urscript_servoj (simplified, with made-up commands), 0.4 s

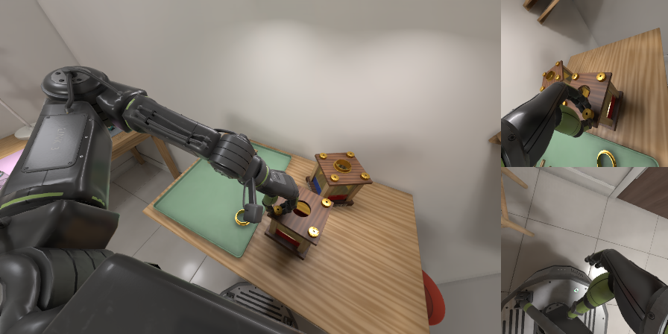R joints -35 14 -5 41 -92 8 -134, -63 -312 445, 37 52 -77, -37 -67 -64, 96, tips 15 -12 123, 21 106 124, 4 106 125, -13 107 122, -28 104 102. L joints 106 41 -106 137 68 -48 45, 321 25 1021, -1 0 -100, -49 87 0, 17, tips 15 -30 124, 24 -62 125, 7 -62 125, -10 -43 55, -22 -42 51. Torso joints 457. Base. Head 19 48. Camera 94 25 1424, 63 22 -74, 32 -95 0
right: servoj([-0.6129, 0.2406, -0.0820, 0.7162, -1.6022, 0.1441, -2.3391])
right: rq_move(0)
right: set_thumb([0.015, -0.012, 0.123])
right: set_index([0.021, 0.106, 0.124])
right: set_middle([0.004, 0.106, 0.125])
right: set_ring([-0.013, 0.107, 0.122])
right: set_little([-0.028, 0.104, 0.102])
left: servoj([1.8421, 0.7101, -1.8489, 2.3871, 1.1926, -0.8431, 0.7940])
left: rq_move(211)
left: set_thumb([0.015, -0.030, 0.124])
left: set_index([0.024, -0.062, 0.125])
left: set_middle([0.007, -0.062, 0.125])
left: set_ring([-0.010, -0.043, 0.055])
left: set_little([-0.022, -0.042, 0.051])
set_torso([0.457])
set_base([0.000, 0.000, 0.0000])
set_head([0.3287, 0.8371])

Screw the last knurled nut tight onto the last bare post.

right: servoj([-0.6126, 0.2406, -0.0814, 0.7157, -1.6013, 0.1446, -2.3405])
left: servoj([1.8382, 0.6981, -1.8467, 2.3803, 1.1901, -0.8449, 0.7993])
left: rq_move(251)
left: set_thumb([0.018, -0.051, 0.117])
left: set_index([0.022, -0.051, 0.121])
left: set_middle([0.006, -0.051, 0.121])
left: set_ring([-0.010, -0.043, 0.056])
set_base([0.000, 0.000, 0.0001])
